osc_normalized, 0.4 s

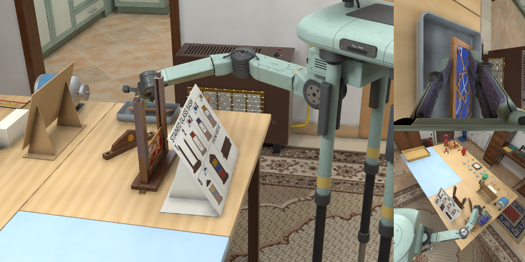R 967 260 60, 70 -21 -68, 44 -63 64, 30. Base. Camera -883 1512 1056, 68 -58 -45, -66 -75 -4

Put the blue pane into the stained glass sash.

[-0.033, 0.046, 0.269, -0.004, 0.011, 0.001, 0.57, 0.000, 0.000, 0.000]
